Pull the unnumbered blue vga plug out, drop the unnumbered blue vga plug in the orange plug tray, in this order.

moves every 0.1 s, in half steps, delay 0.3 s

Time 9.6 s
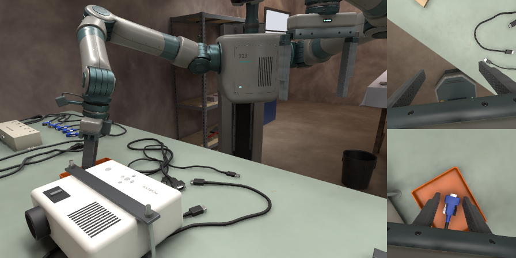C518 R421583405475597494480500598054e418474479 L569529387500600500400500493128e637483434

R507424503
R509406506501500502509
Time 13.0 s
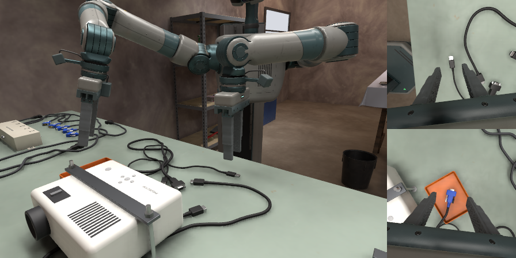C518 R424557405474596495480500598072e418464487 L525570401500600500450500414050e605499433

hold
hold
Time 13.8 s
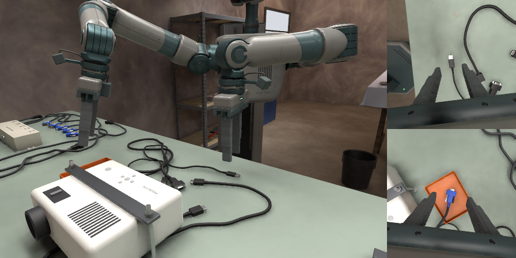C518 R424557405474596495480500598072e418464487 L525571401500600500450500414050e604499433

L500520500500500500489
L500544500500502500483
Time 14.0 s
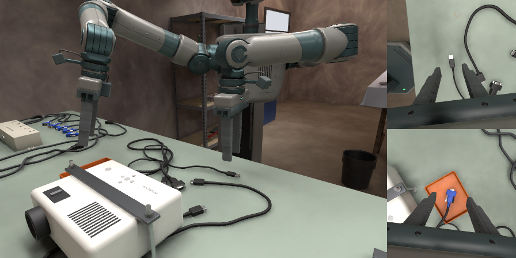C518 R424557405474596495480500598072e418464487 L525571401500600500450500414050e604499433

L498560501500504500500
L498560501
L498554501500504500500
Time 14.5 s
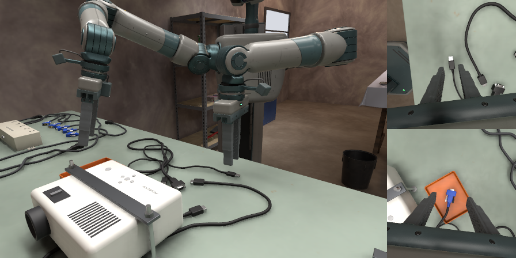C518 R424557405474596495480500598072e418464487 L525576401500600500449500414033e604502433

hold
hold
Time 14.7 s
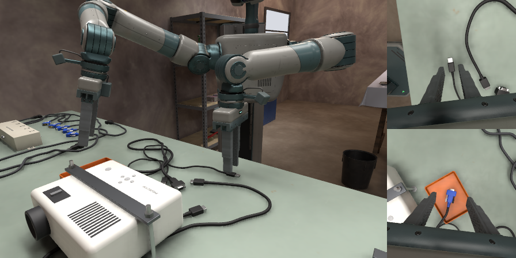C518 R424557405474596495480500598072e418464487 L524581401500600500448500415033e603505433

L501500502500500500467
hold
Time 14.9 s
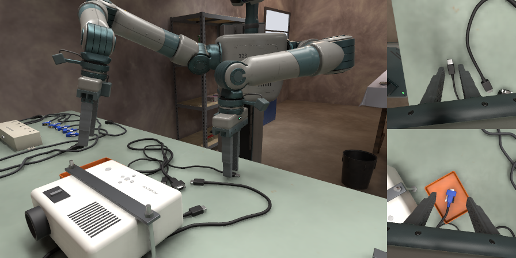C518 R424557405474596495480500598072e418464487 L524584401500600500447500415033e603507433

hold
hold
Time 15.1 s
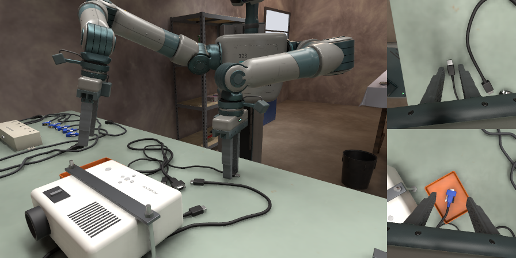C518 R424557405474596495480500598072e418464487 L524585401500600500447500415033e603508433

hold
hold
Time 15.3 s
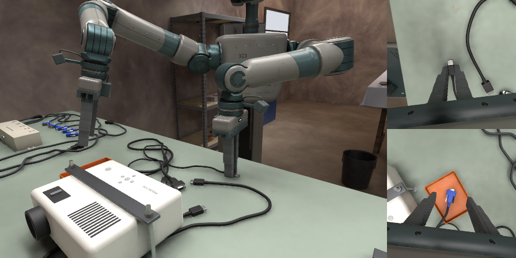C518 R424557405474596495480500598072e418464487 L524585401500600500447500415015e603508433

L522488504
L542478504
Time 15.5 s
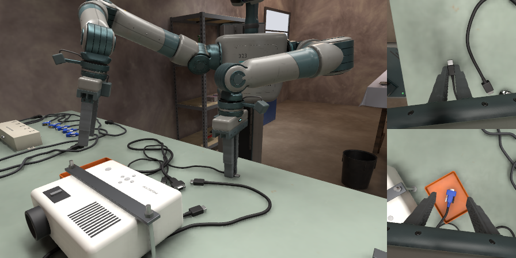C518 R424557405474596495480500598072e418464487 L524585401500600500447500415015e603508433

L567474504498498501500
L582478505500494500500
R502496503 L591486506500492500500
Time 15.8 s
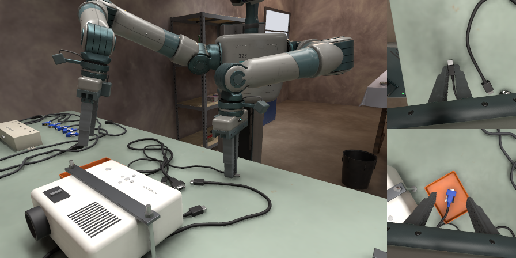C518 R424557405474596495480500598072e418464487 L524585401500600500447500415015e603508433

L592494505502492499500
L588502506502492499500
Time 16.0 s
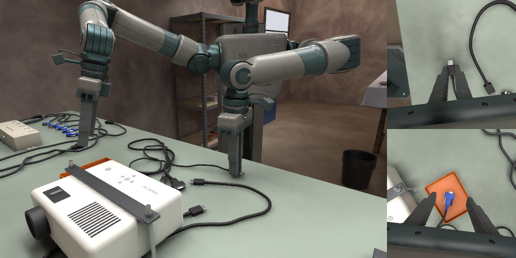C518 R424557405474596495480500598072e418464487 L529583401500600499448499415015e608506432

L580508504
L567514504
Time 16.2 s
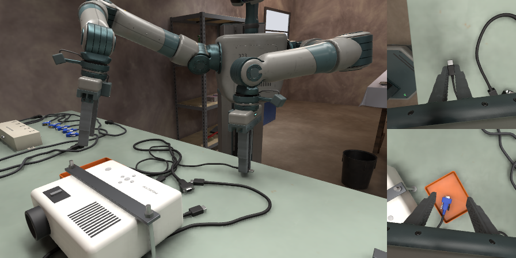C518 R424557405474596495480500598072e418464487 L536582401500600499449499414015e616505431

L551518503500498500500
L534516503
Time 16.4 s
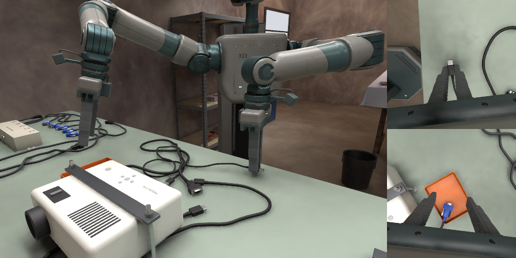C518 R424557405474596495480500598072e418464487 L543582401500600499451499413015e623504430

hold
hold
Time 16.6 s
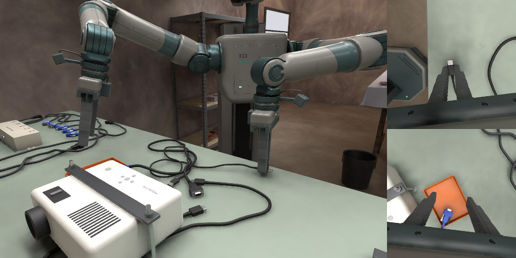C518 R424557405474596495480500598072e418464487 L548583401500600500452500412015e628505430

hold
hold
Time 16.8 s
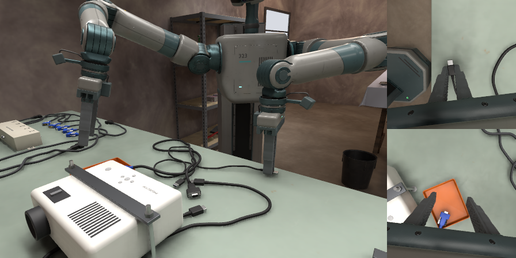C518 R424557405474596495480500598072e418464487 L551584401500600500453500412015e631506430

hold
hold
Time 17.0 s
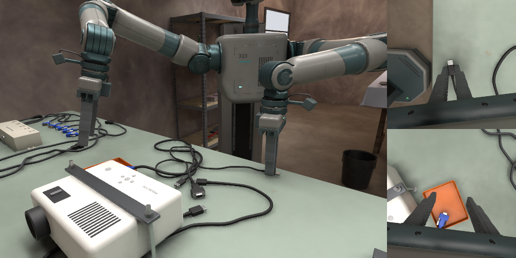C518 R424557405474596495480500598072e418464487 L552585401500600500453500412015e632506430

R520506503499506496495 L501498502500500500519
R537518503500514493487 L501494502500500500522
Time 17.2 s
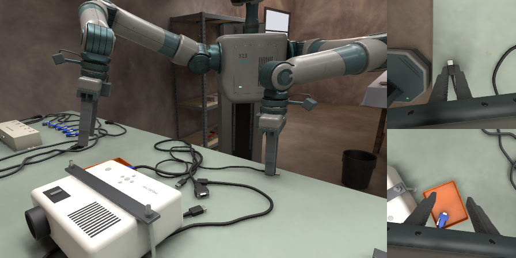C518 R424557405474596495480500598072e418464487 L552585401500600500453500412015e632506430

R558530505502522489500 L501478502
R572538505502526486493 L502458503500500500507
R581544506501528484500 L507432503
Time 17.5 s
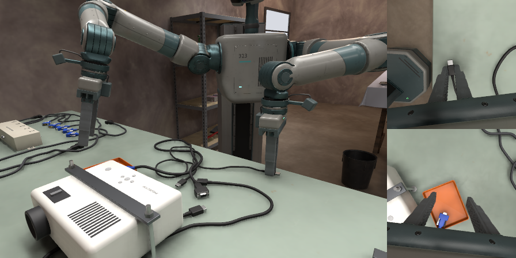C518 R424558405475597495480500598067e418464487 L552585401500600500453500412019e632506430

R581546506500528483500 L515410504500500500510
R571544506501520487500 L522394504
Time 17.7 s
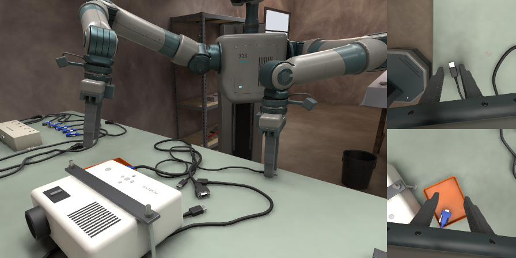C518 R428560405477597496486500599059e419464485 L552584401500600500453500412037e632506430

R560540504 L531392505500500500506
R540526504 L532402507
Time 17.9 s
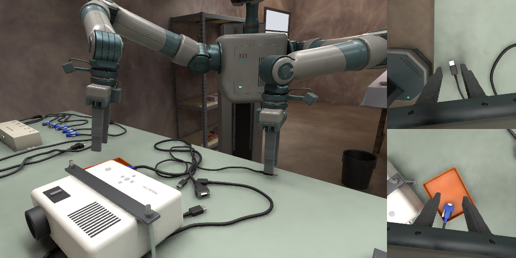C518 R434563405480598499493500600053e421464481 L552580401500600500453500412044e632503430

R524514503499502498497 L531418505
R510504503 L521446505
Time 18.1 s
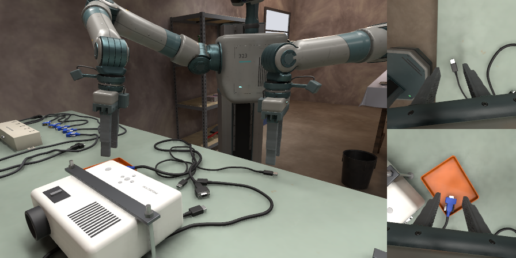C518 R440567406484599500500500600053e422465479 L554572401500600500453500412054e634499431

hold
L505488504
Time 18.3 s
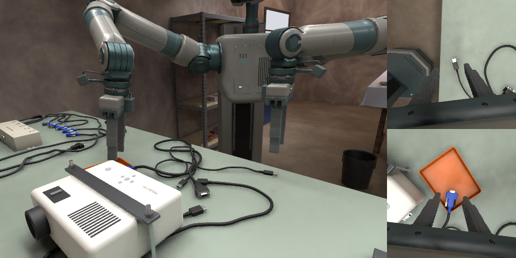C518 R444570406485599501502500600053e424465476 L556564402500600499453499412060e637494432

hold
hold
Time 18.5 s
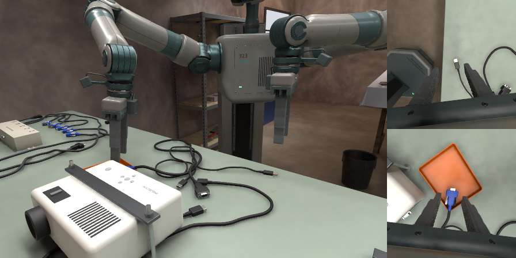C518 R445571406486599500502500600050e424465476 L558559402500600499453499412060e638491432

hold
hold
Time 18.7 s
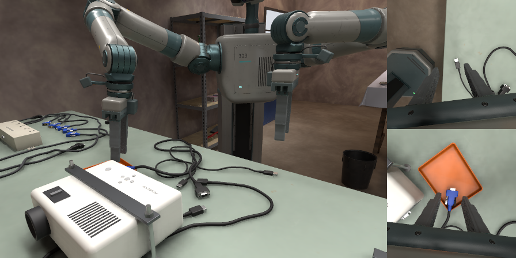C518 R445571406486599500502500600050e424465476 L559558402500600500453500412060e639490432

hold
R492516503500502500496
R484534504500504500494
R482548506
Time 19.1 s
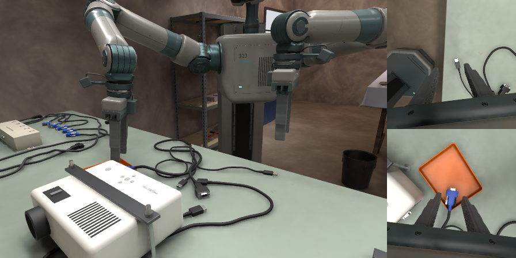C518 R445571406486599500502500600050e424465476 L559557402500600500453500412060e639490432

R485550506
R492548506
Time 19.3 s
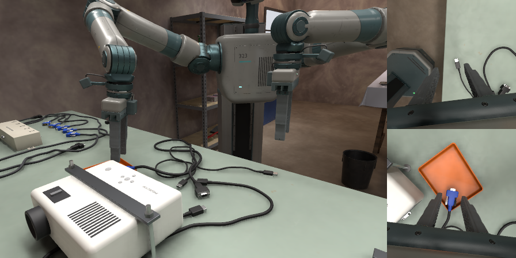C518 R444572406486599500503500600043e424466476 L559557402500600500453500412060e639490432

R498540504
R501528502
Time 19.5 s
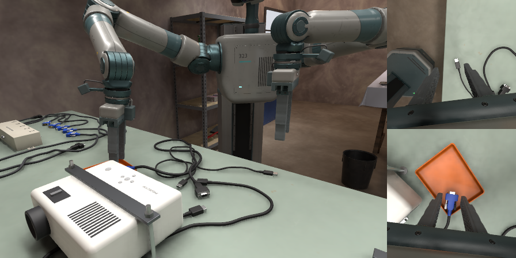C518 R442576406486599501504500600044e423468475 L559557402500600500453500412060e638490432

hold
hold
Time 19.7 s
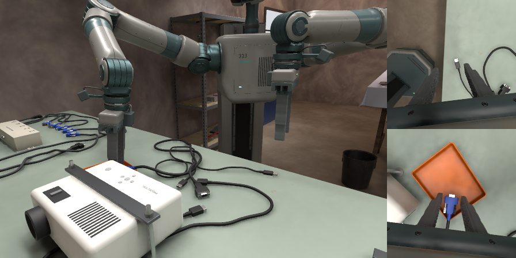C518 R442580406486599501504500600044e423469474 L559557402500600500453500412060e638490432

R501498502500500500460
R502498503500500500460
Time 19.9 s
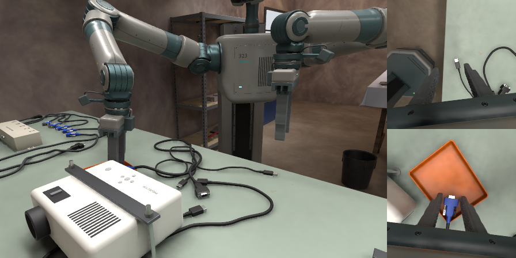C518 R442583406486599501504500600044e423470473 L559557402500600500453500412060e639490432

R502498503500500500466
L501498502
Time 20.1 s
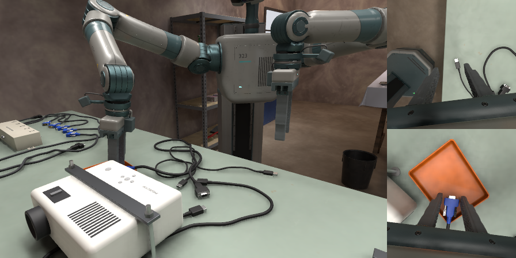C518 R442583406486599501504500600043e423471473 L559557402500600500453500412060e639490432

hold
hold
hold
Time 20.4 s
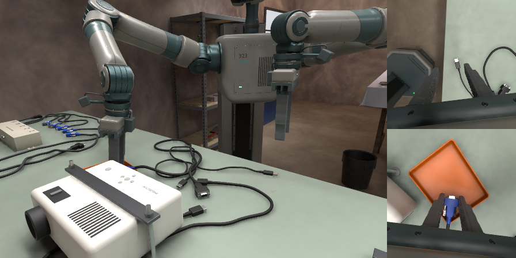C518 R442583406486599501504500600033e423471473 L559557402500600500453500412060e639490432

hold
R488488501
R476480500
R460478496
R453482497
